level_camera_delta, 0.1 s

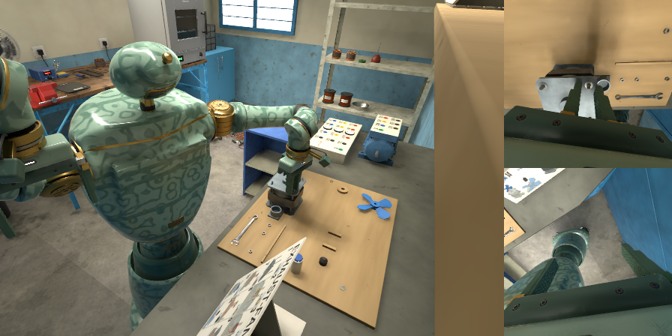R -323 317 327, 0 100 0, -72 0 -69, 110. L 145 516 661, 0 100 0, -71 1 -71, 22. Base. Camera 633, 2 56 83, 100 -3 0

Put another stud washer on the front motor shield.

R500500500 L500482500500500500505 B500500500
